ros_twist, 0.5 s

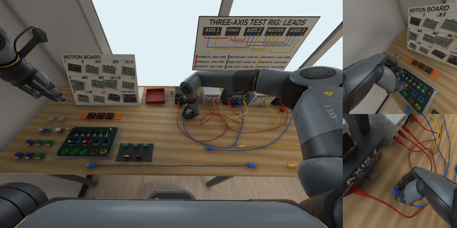R 545 -79 27, 2 47 -88, -9 -88 -47, 8, tips 16 34 124, 25 58 125, 6 58 126, -14 43 56. L 422 402 283, -2 -25 -97, -41 -88 23, 20, tips 16 -28 124, 25 -65 124, 6 -65 124, -13 -41 66. Base. Camera 126 1 558, 62 0 -78, 1 -100 0

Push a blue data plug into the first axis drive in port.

right_twist: {linear: {x: 0.000, y: 0.000, z: -0.009}, angular: {x: 0.00, y: 0.00, z: 0.00}}
right_gripper: {position: 0.000}
right_thumb: {thumb_x: 0.000, thumb_y: 0.000, thumb_z: 0.000}
right_index: {index_x: 0.000, index_y: 0.000, index_z: 0.000}
right_middle: {middle_x: 0.000, middle_y: 0.000, middle_z: 0.000}
right_ring: {ring_x: 0.000, ring_y: 0.000, ring_z: 0.000}
left_twist: {linear: {x: 0.000, y: 0.000, z: 0.000}, angular: {x: 0.00, y: 0.00, z: 0.00}}
left_gripper: {position: 0.020}
left_thumb: {thumb_x: 0.000, thumb_y: 0.000, thumb_z: 0.000}
left_index: {index_x: 0.000, index_y: 0.000, index_z: 0.000}
left_middle: {middle_x: 0.000, middle_y: 0.000, middle_z: 0.000}
left_ring: {ring_x: 0.000, ring_y: 0.000, ring_z: 0.000}
cmd_vel: {linear: {x: 0.000, y: 0.000}, angular: {z: 0.000}}
